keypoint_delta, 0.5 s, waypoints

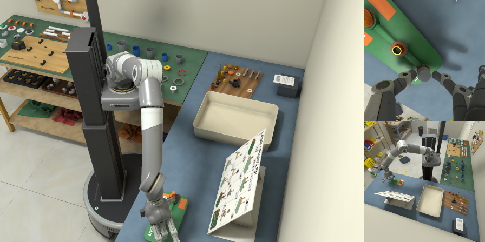R -95 1350 728, 5 99 -12, 42 -12 -90, 37, tips 0 -31 176, 30 124 157, 0 29 178, -30 119 162. Base. Camera 1413, 0 71 70, 100 0 0

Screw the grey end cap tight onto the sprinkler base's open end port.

R491500486490500478545501574t500501500i500500500m500500500r500506494 B500500500
